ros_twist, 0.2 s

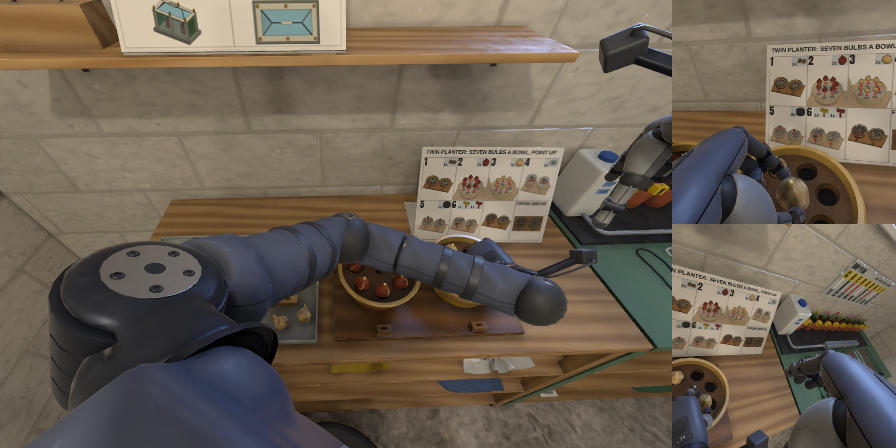R 553 -27 462, 0 0 -100, 100 0 0, 96, tips 15 -12 123, 21 106 124, 4 106 125, -13 107 122, -28 104 102. L 611 37 183, 56 -10 -82, -36 -92 -13, 17, tips 15 -25 124, 15 -67 125, 7 -45 63, -10 -43 56, -22 -42 51. Base. Head 43 47. Camera 108 54 698, 49 46 -73, 68 -73 0

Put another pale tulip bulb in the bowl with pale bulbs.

right_twist: {linear: {x: 0.000, y: 0.000, z: 0.000}, angular: {x: 0.00, y: 0.00, z: 0.00}}
right_gripper: {position: 0.096}
right_thumb: {thumb_x: 0.000, thumb_y: 0.000, thumb_z: 0.000}
right_index: {index_x: 0.000, index_y: 0.000, index_z: 0.000}
right_middle: {middle_x: 0.000, middle_y: 0.000, middle_z: 0.000}
right_ring: {ring_x: 0.000, ring_y: 0.000, ring_z: 0.000}
right_little: {little_x: 0.000, little_y: 0.000, little_z: 0.000}
left_twist: {linear: {x: 0.093, y: -0.076, z: -0.158}, angular: {x: -0.37, y: 0.09, z: 0.32}}
left_gripper: {position: 0.002}
left_thumb: {thumb_x: 0.000, thumb_y: 0.000, thumb_z: 0.000}
left_index: {index_x: 0.000, index_y: 0.000, index_z: 0.000}
left_middle: {middle_x: 0.000, middle_y: 0.000, middle_z: 0.000}
left_ring: {ring_x: 0.000, ring_y: 0.000, ring_z: 0.000}
left_little: {little_x: 0.000, little_y: 0.000, little_z: 0.000}
cmd_vel: {linear: {x: 0.000, y: 0.000}, angular: {z: 0.00}}
head: {pan: 0.00, tilt: 0.00}
